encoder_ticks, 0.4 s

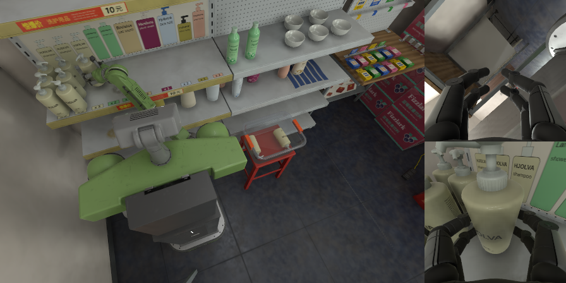R joints -34 45 48 44 27 -82 111, 694 244 1122, 72 58 -39, 62 -78 -1, 64, tips 18 -41 146, 18 39 146, -18 39 146, -18 -41 146. L joints 1 -24 23 32 114 143 -105, -67 235 452, -97 14 -19, 4 -71 -71, 20, tips 18 18 146, 18 -18 147, -18 -18 147, -18 18 147. Torso joints 514. Base. Camera -270 -66 1863, 44 -16 -88, -34 -94 0
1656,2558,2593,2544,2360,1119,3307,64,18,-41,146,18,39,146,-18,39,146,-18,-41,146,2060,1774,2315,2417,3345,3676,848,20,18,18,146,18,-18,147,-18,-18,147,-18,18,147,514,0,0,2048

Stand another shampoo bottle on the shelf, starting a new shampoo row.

1648,2653,2496,2472,2310,1216,3283,49,18,-16,141,18,3,135,-18,3,136,-18,-5,136,2059,1773,2315,2419,3346,3676,849,19,18,18,146,18,-17,146,-18,-18,147,-18,18,146,514,0,0,2048
